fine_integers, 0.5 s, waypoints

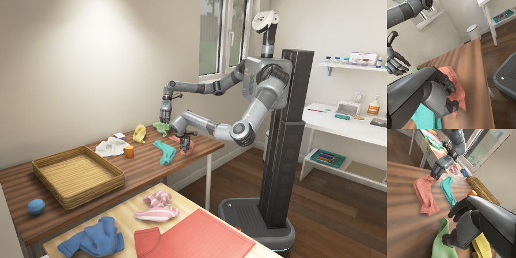R 584 -282 841, 0 1 -100, 22 98 1, 40, tips 17 18 124, 26 76 124, 6 75 125, -15 75 121. L 469 19 765, -1 -5 -100, 22 97 -5, 20, tips 17 -29 123, 25 -64 124, 6 -67 124, -14 -67 121. Base. Camera 510 1284 1378, -6 -93 -36, -100 6 2
58399,-28177,84090,-3461,-31186,-134,4027,1674,1843,12362,2615,7553,12447,560,7488,12457,-1514,7544,12088,46949,1909,76517,-3451,-31153,722,2040,1681,-2870,12268,2507,-6416,12439,560,-6704,12400,-1432,-6656,12139,0,0,0

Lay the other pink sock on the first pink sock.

58397,-28202,84095,-3460,-31185,-136,4026,1682,1816,12362,2606,7564,12445,560,7481,12461,-1488,7555,12083,46899,1865,76126,-3448,-31154,726,2172,1707,-2771,12345,2489,-6615,12502,560,-6574,12495,-1484,-6729,12145,-4,0,-4
